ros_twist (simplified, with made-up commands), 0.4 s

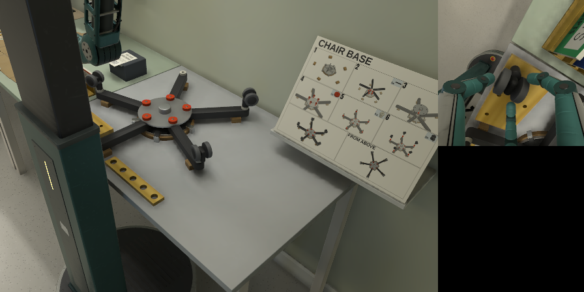R 22 350 858, 0 0 -100, 100 1 0, 63, tips 0 -40 153, 34 20 153, -35 20 152. Base. Camera -444 -884 1640, 57 55 -61, 71 -70 4

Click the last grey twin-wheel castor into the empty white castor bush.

twist: {linear: {x: 0.000, y: 0.001, z: -0.009}, angular: {x: 0.00, y: 0.00, z: 0.00}}
gripper: {position: 0.061}
thumb: {thumb_x: 0.000, thumb_y: 0.007, thumb_z: 0.000}
index: {index_x: -0.006, index_y: -0.004, index_z: 0.000}
middle: {middle_x: 0.005, middle_y: -0.004, middle_z: 0.000}
cmd_vel: {linear: {x: 0.000, y: 0.000}, angular: {z: 0.000}}
